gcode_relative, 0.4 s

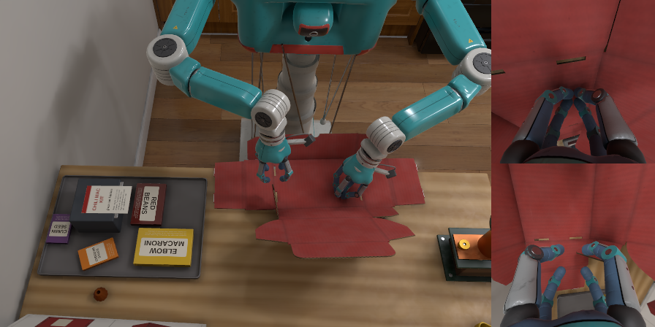R 542 -99 915, 17 9 -98, 75 -66 7, 40, tips 0 -27 123, 26 0 123, 0 26 123, -26 0 123. L 552 85 837, 25 -34 -91, 72 69 -6, 8, tips 0 11 124, 8 0 123, 0 -10 123, -11 0 123. Base. Camera 1109 -151 1899, -51 -2 -86, -3 100 0

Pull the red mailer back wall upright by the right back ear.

T1 G91 G1 X22.6 Y3.2 Z-19.6 A-2.8 B6.2 C0.8 S34.7
T1 M100 (thumb) 0.0 3.9 -0.6
T1 M100 (index) -3.6 0.0 -0.5
T1 M100 (middle) 0.0 -3.0 -0.5
T1 M100 (ring) 3.0 0.0 -0.5
T2 G91 G1 X0.0 Y0.0 Z0.0 A0.0 B0.0 C0.0 S11.6
T2 M100 (thumb) 0.0 -2.0 -0.8
T2 M100 (index) 0.9 0.0 0.1
